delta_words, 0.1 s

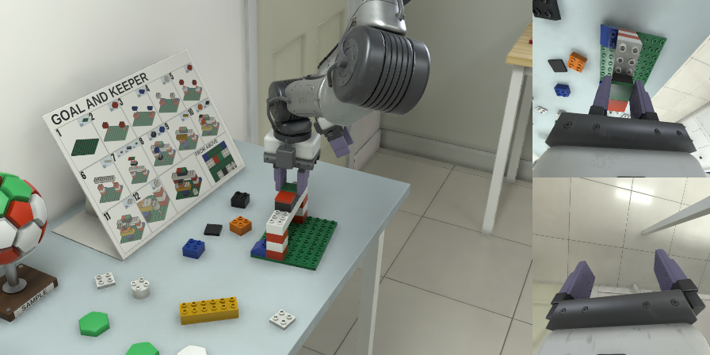R 205 809 1561, 43 85 -29, -20 -22 -96, 94. L 44 627 1059, 0 100 0, 94 0 -34, 31. Base. Camera 1492, 0 50 87, 100 1 0

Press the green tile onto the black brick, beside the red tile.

R up 1 away 1 L right 0 tipright 1 open 11 B500500500
